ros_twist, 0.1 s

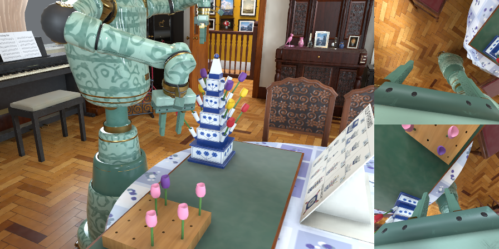R 338 -460 244, -14 19 -97, -86 -51 3, 39. L 346 340 422, 0 0 -100, 1 -100 0, 110. Base. Camera 506 -1281 568, -14 93 -34, 99 15 1

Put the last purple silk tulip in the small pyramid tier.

right_twist: {linear: {x: 0.005, y: -0.171, z: -0.142}, angular: {x: 0.28, y: 0.11, z: -0.12}}
right_gripper: {position: 0.039}
left_twist: {linear: {x: 0.000, y: 0.000, z: 0.000}, angular: {x: 0.00, y: 0.00, z: 0.00}}
left_gripper: {position: 0.110}
cmd_vel: {linear: {x: 0.000, y: 0.000}, angular: {z: 0.00}}
